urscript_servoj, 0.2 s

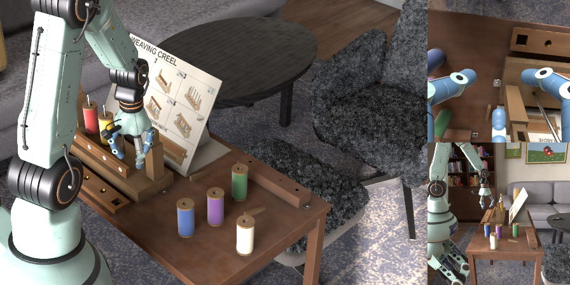R joints -22 5 135 -4 32 -43, 284 123 185, 0 2 -100, 38 93 1, 58, tips 0 -37 147, 32 19 146, -32 19 146. Torso joints 268. Base. Camera -518 -1058 1229, 55 60 -58, 74 -68 0
servoj([-0.3793, 0.0874, 2.3633, -0.0713, 0.5547, -0.7489])
rq_move(151)
set_thumb([0.000, -0.037, 0.147])
set_index([0.032, 0.019, 0.146])
set_middle([-0.032, 0.019, 0.146])
set_torso([0.268])
set_base([0.000, 0.000, 0.0000])

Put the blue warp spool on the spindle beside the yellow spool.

servoj([-0.2187, 0.0938, 2.3760, -0.0545, 0.5348, -0.9391])
set_base([0.000, 0.000, 0.0001])
